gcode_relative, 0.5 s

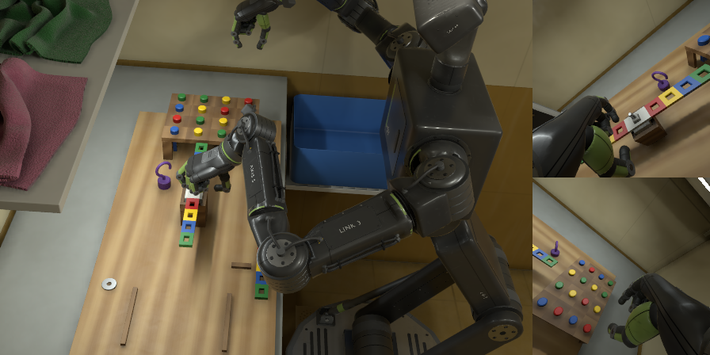R 420 -354 278, 0 0 -100, 100 0 0, 21, tips 15 21 125, 15 72 125, 6 43 74, -10 40 66, -21 39 59. L 495 34 131, 1 -1 -100, -100 1 -1, 26, tips 16 -19 106, 17 -75 107, 6 -44 71, -10 -41 62, -22 -40 56. Base. Camera 388 1103 1161, -2 -74 -67, -100 -3 6

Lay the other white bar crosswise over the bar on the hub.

T1 G91 G1 X-0.4 Y0.4 Z0.3
T2 G91 G1 X-96.1 Y38.7 Z-54.5 A0.5 B-1.2 C0.5 S26.1
T2 M100 (middle) 0.0 0.6 1.4
T2 M100 (ring) -0.7 -1.4 3.2
T2 M100 (little) 0.1 0.9 1.4
